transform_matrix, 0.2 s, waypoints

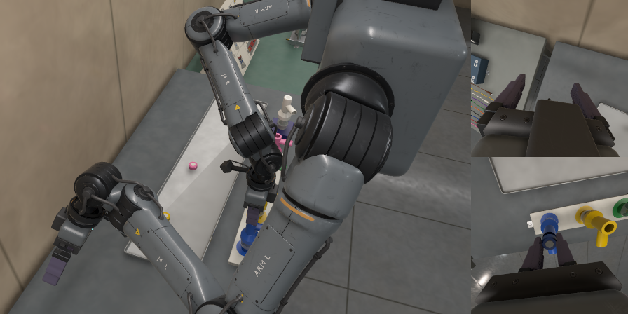R 156 1 159, 0 0 -100, 0 -100 0, 28. L 502 298 221, 33 35 -88, 16 -94 -31, 94. Base. Camera 100 701 1010, 12 -72 -68, -96 -25 9
right matrix: 1.000 0.001 0.001 0.156 0.001 -1.000 -0.002 0.001 0.001 0.002 -1.000 0.159; gripper: 0.028
left matrix: 0.930 0.160 0.330 0.502 0.038 -0.937 0.347 0.298 0.365 -0.310 -0.878 0.221; gripper: 0.094
base: 0.000 0.000 0.000

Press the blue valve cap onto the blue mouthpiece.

right matrix: 1.000 0.001 0.002 0.156 0.001 -1.000 -0.002 0.001 0.002 0.002 -1.000 0.152; gripper: 0.000
